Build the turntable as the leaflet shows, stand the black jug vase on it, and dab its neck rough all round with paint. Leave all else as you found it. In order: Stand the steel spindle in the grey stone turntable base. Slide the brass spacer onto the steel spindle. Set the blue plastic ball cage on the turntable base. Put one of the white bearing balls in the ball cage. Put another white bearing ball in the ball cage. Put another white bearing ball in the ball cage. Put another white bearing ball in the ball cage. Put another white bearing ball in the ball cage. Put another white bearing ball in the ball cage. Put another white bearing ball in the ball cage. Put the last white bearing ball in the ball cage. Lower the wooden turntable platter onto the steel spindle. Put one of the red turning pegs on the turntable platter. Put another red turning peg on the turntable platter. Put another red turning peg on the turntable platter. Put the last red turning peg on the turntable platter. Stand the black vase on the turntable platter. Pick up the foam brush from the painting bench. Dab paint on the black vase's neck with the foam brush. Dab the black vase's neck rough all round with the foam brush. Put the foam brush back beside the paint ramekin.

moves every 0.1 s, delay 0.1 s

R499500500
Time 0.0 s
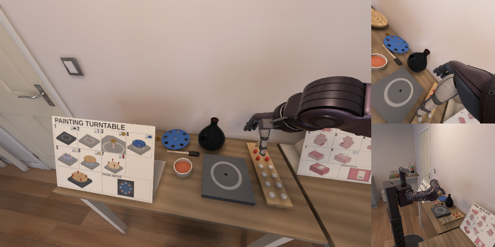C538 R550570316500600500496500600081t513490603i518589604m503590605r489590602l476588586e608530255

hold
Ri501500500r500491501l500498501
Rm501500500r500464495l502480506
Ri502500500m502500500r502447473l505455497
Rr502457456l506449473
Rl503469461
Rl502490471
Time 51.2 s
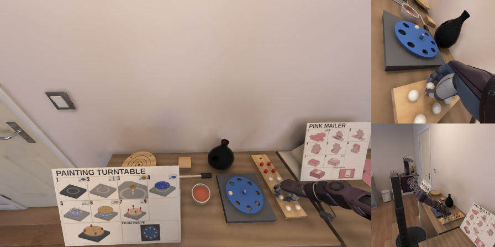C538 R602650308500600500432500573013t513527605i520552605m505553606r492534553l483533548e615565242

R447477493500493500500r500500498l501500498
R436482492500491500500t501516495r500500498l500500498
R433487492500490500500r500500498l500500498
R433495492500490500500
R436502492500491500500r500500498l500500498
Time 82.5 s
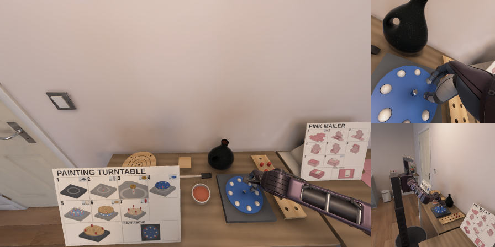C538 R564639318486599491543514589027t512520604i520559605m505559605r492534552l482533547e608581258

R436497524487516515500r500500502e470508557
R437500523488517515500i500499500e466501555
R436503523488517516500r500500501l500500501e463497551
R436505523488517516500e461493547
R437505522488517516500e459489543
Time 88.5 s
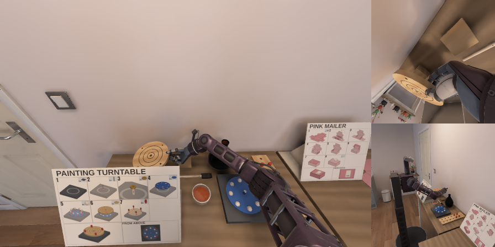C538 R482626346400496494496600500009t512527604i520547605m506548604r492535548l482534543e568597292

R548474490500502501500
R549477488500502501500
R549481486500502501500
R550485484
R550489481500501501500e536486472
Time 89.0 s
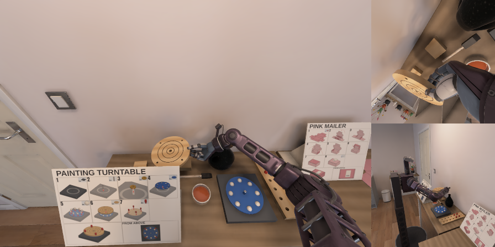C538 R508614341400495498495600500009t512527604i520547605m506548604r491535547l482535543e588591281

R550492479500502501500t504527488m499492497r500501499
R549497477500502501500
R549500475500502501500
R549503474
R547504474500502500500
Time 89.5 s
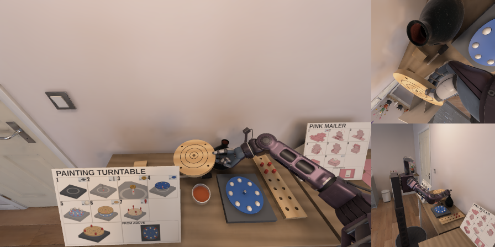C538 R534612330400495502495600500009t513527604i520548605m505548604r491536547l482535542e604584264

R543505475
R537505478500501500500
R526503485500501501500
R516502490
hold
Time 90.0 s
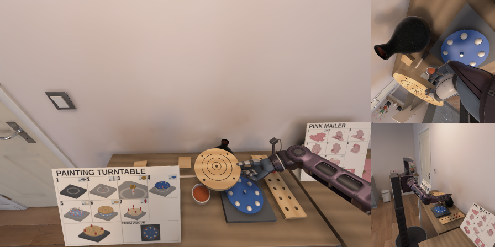C538 R553615321400495504495600500009t513527604i520548605m505548604r491536547l482535542e611577253

R501500499
R499499500
hold
hold
hold
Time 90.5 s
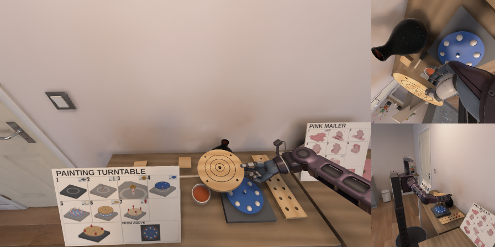C538 R554615320400495504495600500009t513527604i520548605m505548604r491536547l482535542e611576252

R498499499500500501500
R498500500
R498500500
hold
hold
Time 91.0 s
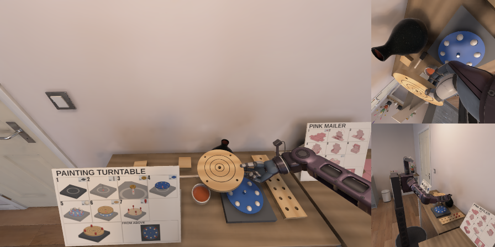C538 R554615320400495504495600500009t513527604i520548605m505548604r491536547l482535542e611577252

B498497500
B490489500
Rt503528487m499493498 B480478500
B470467499
B464459499
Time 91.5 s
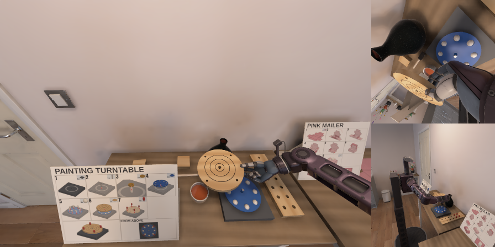C538 R555615319400495504495600500009t512527604i520548605m505549604r491536547l482535542e615576249

B461456499
B462457499
B465462499
B472470499
B483481500
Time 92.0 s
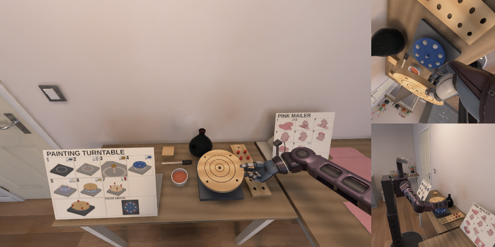C538 R554615320400495504495600500009t512527604i520548605m504549605r491536547l482535542e612577252

B494492500
hold
hold
hold
hold
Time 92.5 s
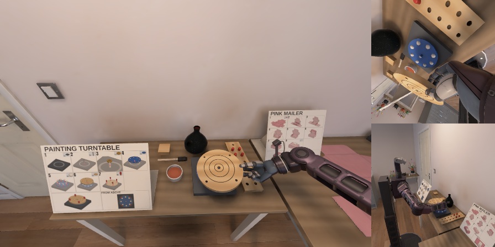C538 R554615320400495504495600500009t512527604i521548605m504549605r491536547l482535542e612577252

hold
hold
hold
R498500501
R499507505
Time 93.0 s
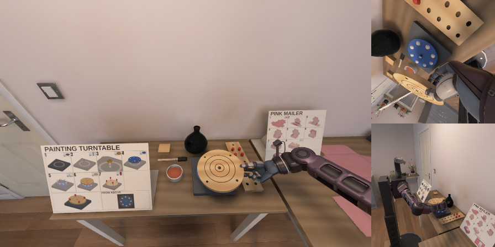C538 R554615320400495504495600500009t512527604i521548605m504549605r491536547l482535542e611577252

R499516511
R498526519
R497532525
R496536528
R496536527
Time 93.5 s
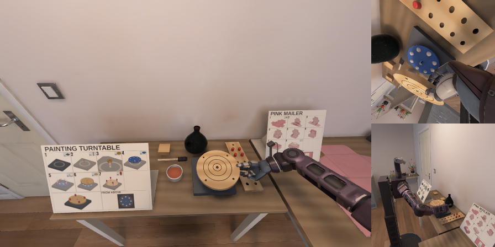C538 R554627328400494504494600500009t512527604i521548605m504549605r491536547l482535542e603588262

R497533522500500500500
R498528515
R498520508
R498513502e493503507
R499505500
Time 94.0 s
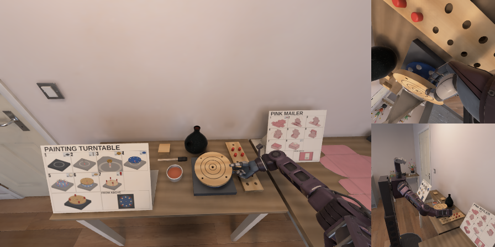C538 R553641337400495504495600500009t512527604i521548605m504549605r491536547l482535542e594596271

hold
hold
hold
hold
hold
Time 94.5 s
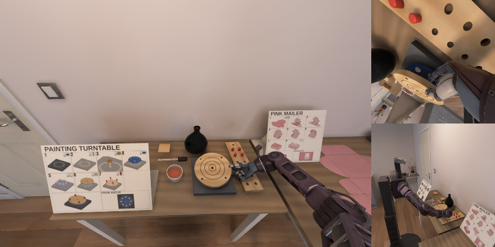C538 R553642337400495504495600500009t512527604i521548605m504549605r491536547l482535542e594596271

hold
hold
hold
R499500499
R499501499
R499502499
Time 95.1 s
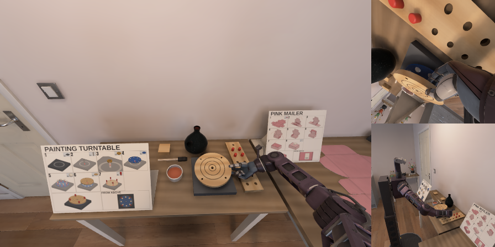C538 R553642337400495504495600500009t512527604i521548605m504549605r491536547l482535542e594596272

R499503499500500500500
R499504499500500498500
R499504499500500497500
R499503499500500493500
R499503499500500488500
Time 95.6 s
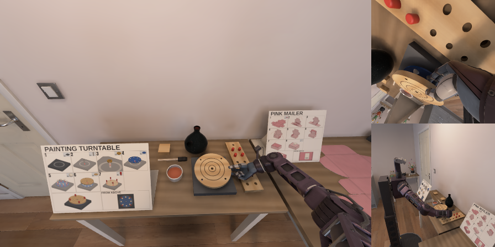C538 R553645337400498504498600500009t512528604i521548605m504550605r491536547l482535542e594596272

R499501499500500486500m500491496
R499500500500500487500
R499500500499500488500t504524489i497487495m500489495
R499500499499500489500
R498500499500500489500t503523489i496485494m500488494
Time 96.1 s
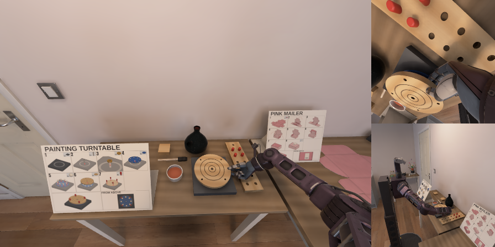C538 R553647337402521504521598499008t513530603i521551606m505551606r491536547l482535542e597591271

R499500499500500489500
R499500500500500489500
R498499500499500489500
R498500499499500490500t503521491i498483493m499486493
R499501499500500492500
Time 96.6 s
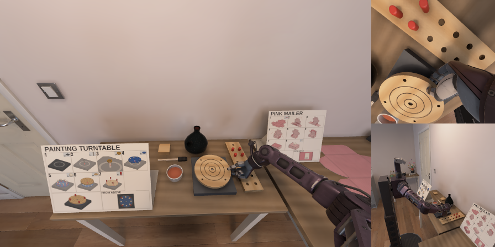C538 R553647338408539503539592498008t513532602i519552606m506552607r491536547l482535542e598588272

R499501499500500495500
Rt503519492m498484492
R499500500
hold
hold
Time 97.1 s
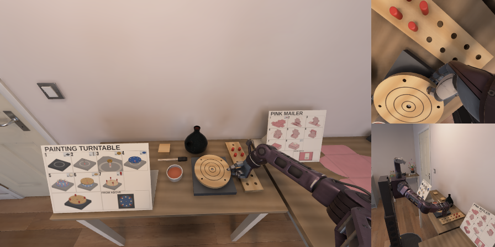C538 R553648338410543503543590498008t512532602i518552606m505552607r491536547l482535542e598588272

Rt502515494i499485494m499487493
Rt501506498i500494498m500495498
Rt500499500i500501500m500501500
R499500499t500497500i499503500m501503500
Rt500496500i499505499m500505499
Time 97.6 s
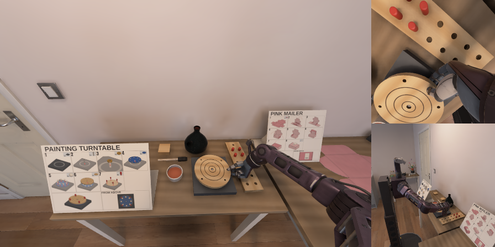C538 R553648338410543503543590498011t512530602i518554606m505554607r491536547l482535542e598588272

Rt501490501i500507499m500508498r500500501l500500502
Rt501488502i502505500m500505499r500498505l500499502
Rt501493502i502502500r500499504l501498505
R501500500t500498501i502499500r500499506l500499503
R505500499m500504500
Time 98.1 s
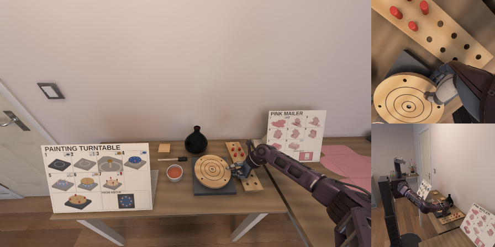C538 R553648337410544503544590498028t513518604i519560606m505557605r491535551l482533546e598588272

R510499499m500505501r500499504l500500501
R513498499r500500502l501500501
R514495500m500501500r500500501
R515487502502497496500m500498500l500500501
R515478507504493492500l500500501
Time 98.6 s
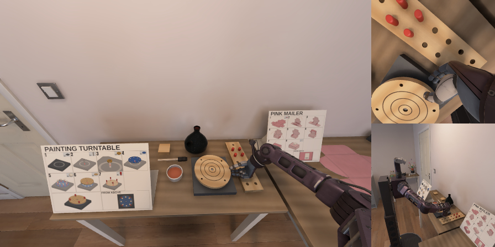C538 R559647337410544503544590499028t513519604i520559606m505561605r492534555l482533548e600586271

R511480513507488486500l500500501
R507489517509484482500l500500501
R503495519510482480500l500500501e491491519
R503497520510482480500e491488519
R503497520511482480500e492488517
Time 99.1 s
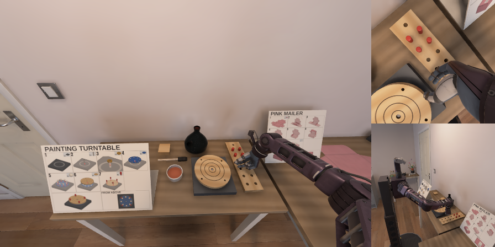C538 R564641345427567491564573524028t513519604i520559606m505559606r492534555l482533549e597580278

R503498519511482480500l501500501
R503498519511482480500
R502498519510482480500
R502498518510482479500
R502498518511482479500
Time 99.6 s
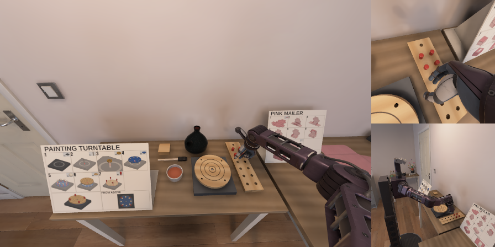C538 R567641355459590486571541557028t513519604i520559606m505559606r492534555l482533550e592578285

R503500517511483480500
R503501517511483481500
R502504514509484483500
R501508511507487486500
R500511507505492491500
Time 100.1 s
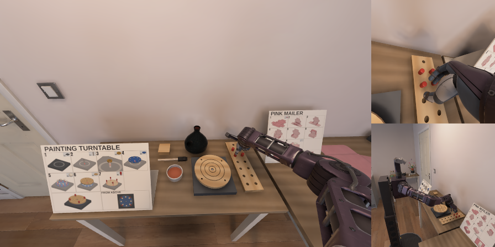C538 R570642364493600496558507582028t513519604i520559606m505559606r492534555l482533550e589579287

R500512503503496495500
R500508500
hold
hold
hold
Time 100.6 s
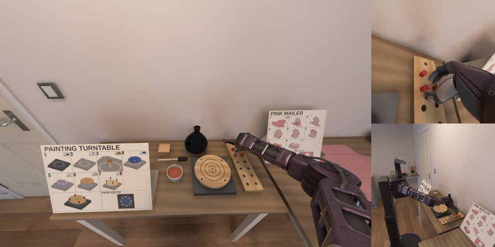C538 R571646366500600500553500585028t513519604i520559606m505559606r492534555l482533550e588581288

R499504500t500505500i500494500m500494500
R499510500
R499513500t500505500i500493500m500494500
R499512499t500504500i500493500m500494500
R499508499t500504500i500493500m500494500
Rt500504500i500493499m500494499
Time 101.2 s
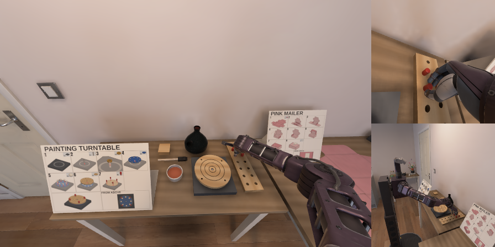C538 R571652366500600500553500585013t513525604i520550606m505551606r492534555l482533550e586584288

Rt500501500i499497499m500498499
Rt500506498i499496498m500497498r500500499l500500499
Rt501513496i498495498m500495497r500500497l500500498
R499498499t501514496i499494498
R498488498t501510497i499495498l501500498
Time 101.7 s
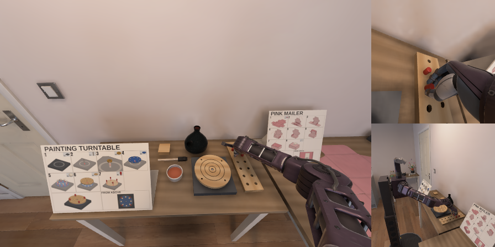C538 R571652366500600500553500585009t513527604i520548605m505549605r492534554l482533549e586584288

R495478496501498500500r500500498l501500498
R482472487501493500500r500500498
R469470476501487500500r500500498l500500498
R459472468500483499500
R454474465500481499500t501512496i498494498m500494497r500500498l500500498
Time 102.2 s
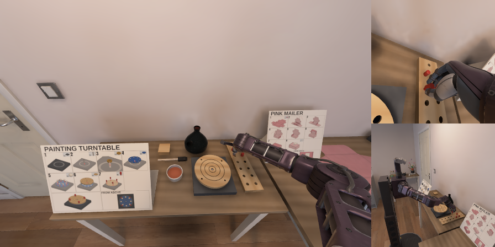C538 R562640359500600501542499591008t513527604i521548605m505549605r492534551l482533546e593579284

R452479464500480500500t501513495i498493498m500493497r500500498e508492494
R450483463501479500500t501514495r500501498l500501498e506493496
R450488462500479500500m499493497e502497499
R450493462500479500500r500501499e498501502
R450499463500479500500r500501499l500501499e494505505
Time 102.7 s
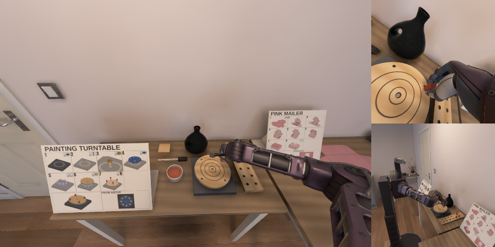C538 R538632341501600503508497600008t513528604i520548606m505549605r492535548l482534543e594577283

R452504465500480500500e491509507
R459509470500483501500e489512506
R470513477500488501500e490512504
R482515485500493500500
R492513493500497500500
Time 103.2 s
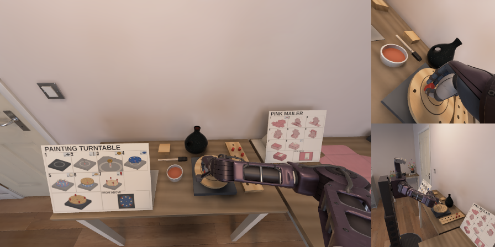C538 R519636326499600503480497598008t513528604i520548606m505549605r492535547l482535543e589582286

R497508498
hold
hold
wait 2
R499500500499500501500
R498502500498500501500
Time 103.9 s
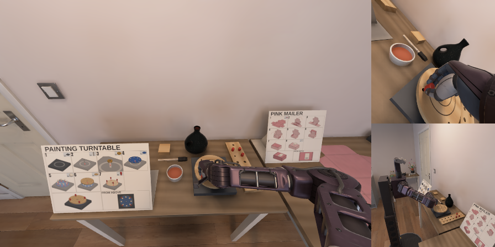C538 R518639325499600503478497598008t513528604i520548606m505549605r492535547l482535543e589584285

R498504500
R499506500
R499506499
R499506499
R499505499
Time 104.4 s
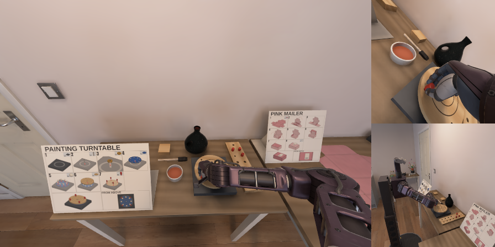C538 R518641325498600501478498598008t513528604i520548606m505549605r492535547l482535543e589585285

R499505500
R499505500
hold
R499499499
hold
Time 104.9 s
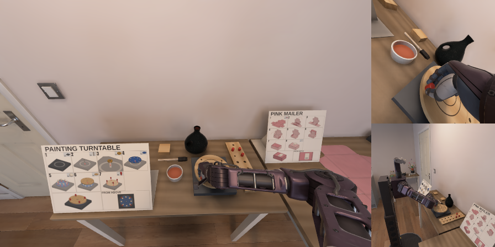C538 R518643326498600502478498598008t513528604i520547606m505549605r492535547l482535543e588586285

hold
hold
hold
hold
hold
